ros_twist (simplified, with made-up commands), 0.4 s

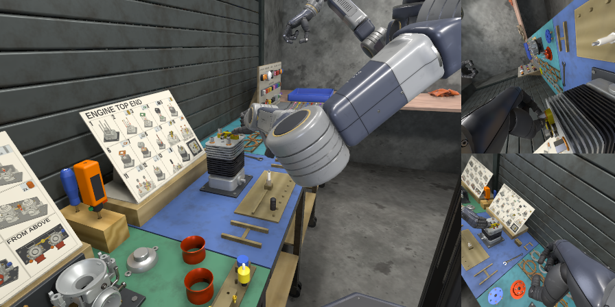R 459 -443 466, -6 17 -98, 94 34 0, 12, tips 17 28 106, 18 66 108, 7 44 74, -10 41 66, -21 39 59. L 571 -52 196, 88 -25 -41, 27 96 -1, 0, tips 15 -38 124, 16 -59 125, 6 -45 63, -10 -43 56, -22 -42 51. Base. Camera 231 735 457, 39 -84 -37, -91 -41 -4

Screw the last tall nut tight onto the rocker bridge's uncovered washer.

right_twist: {linear: {x: -0.001, y: 0.001, z: 0.001}, angular: {x: 0.00, y: 0.00, z: 0.00}}
right_gripper: {position: 0.013}
right_thumb: {thumb_x: 0.000, thumb_y: 0.000, thumb_z: 0.000}
right_index: {index_x: 0.000, index_y: 0.000, index_z: 0.000}
right_middle: {middle_x: 0.000, middle_y: 0.000, middle_z: 0.000}
right_ring: {ring_x: 0.000, ring_y: 0.000, ring_z: 0.000}
right_little: {little_x: 0.000, little_y: 0.000, little_z: 0.000}
left_twist: {linear: {x: 0.002, y: -0.001, z: 0.003}, angular: {x: 0.00, y: 0.00, z: 0.00}}
left_gripper: {position: 0.005}
left_thumb: {thumb_x: -0.007, thumb_y: 0.069, thumb_z: 0.027}
left_index: {index_x: -0.014, index_y: -0.071, index_z: 0.030}
left_middle: {middle_x: 0.000, middle_y: 0.000, middle_z: 0.000}
left_ring: {ring_x: 0.000, ring_y: 0.000, ring_z: 0.000}
left_little: {little_x: 0.000, little_y: 0.000, little_z: 0.000}
cmd_vel: {linear: {x: 0.000, y: 0.000}, angular: {z: 0.000}}
